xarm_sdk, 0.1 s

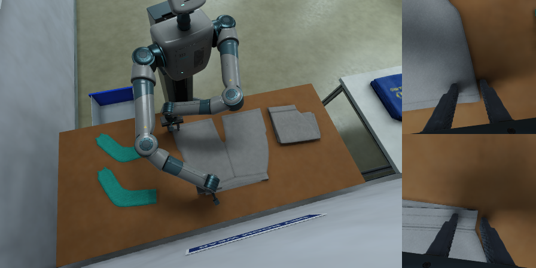R 737 -251 836, 0 0 -100, -30 -96 0, 44. L 299 -236 835, 0 0 -100, -29 -96 0, 44. Base. Camera 824 -395 2034, -32 23 -92, 51 86 4
right.set_servo_cartesian([737.2, -251.0, 835.6, -179.9, 0.0, -17.2])
right.set_gripper_position(292)
left.set_servo_cartesian([298.8, -235.7, 834.5, -179.8, 0.1, -17.1])
left.set_gripper_position(292)
base.move(0.0, 0.0, 0.0)

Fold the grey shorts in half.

right.set_servo_cartesian([737.0, -250.7, 834.1, -179.9, 0.1, -17.2])
right.set_gripper_position(265)
left.set_servo_cartesian([298.9, -234.5, 833.6, -180.0, -0.2, -17.1])
left.set_gripper_position(266)
base.move(-0.2, 0.0, 0.0)
